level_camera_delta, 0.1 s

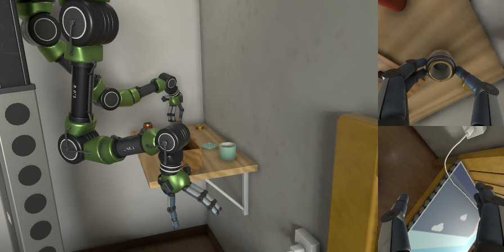R -8 493 795, 46 86 -21, 78 -50 -36, 126, tips 0 -75 146, 12 74 147, -12 74 147. L -88 446 1689, 0 100 0, 50 0 87, 53, tips 0 35 145, 12 -35 147, -12 -34 147. Base. Camera 515, -1 27 96, 100 5 0

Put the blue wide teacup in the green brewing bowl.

R500500500500500500500i500500500m500500500 L527484452500505500485t500491499i500507499m500507499 B500500500
